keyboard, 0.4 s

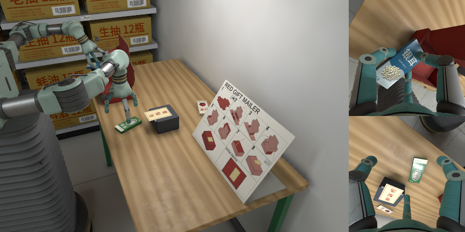R -221 690 1006, 1 100 -1, -40 2 92, 136, tips 0 -76 147, 66 38 147, -65 38 147. L -444 705 1537, 44 90 2, 90 -44 4, 52, tips 0 29 145, 33 -15 146, -33 -14 146. Base. Camera 828, 0 58 82, 100 0 0

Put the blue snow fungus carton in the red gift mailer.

L> d11 r4 s49 e17 x15
